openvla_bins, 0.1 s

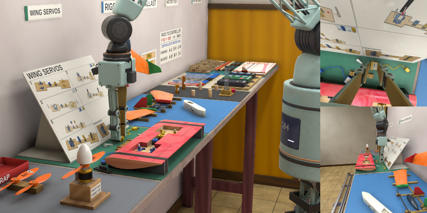R -138 83 1669, 0 97 23, 35 -22 91, 30. Base. Camera 504, 0 -97 -23

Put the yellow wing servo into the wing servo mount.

129 122 127 128 122 127 38 128 128 128
